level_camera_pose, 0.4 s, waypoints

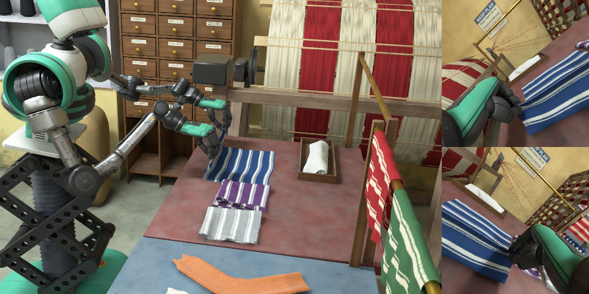R -5 627 1441, 40 91 -7, 90 -40 -17, 0, tips 14 37 124, 22 50 125, 4 48 125, -13 47 122, -28 49 110. L 36 625 1679, 40 91 -7, -90 41 17, 0, tips 15 -36 124, 20 -47 125, 4 -46 125, -12 -47 122, -28 -49 110. Base. Camera 1513, 1 39 92, 100 -3 0
R499657610540591493590460483000t500500500i500500500m500500500r500500500l500500500 L509656670540591493410541517000t500500500i500500500m500500500r500500500l500500500 B500500500

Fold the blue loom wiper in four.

R512657607529596495594471482000t502515495i498490496m501497499r500501500l500501500 L523656667529596495406530518000t502485495i500507497m501503498r500499500l500499500
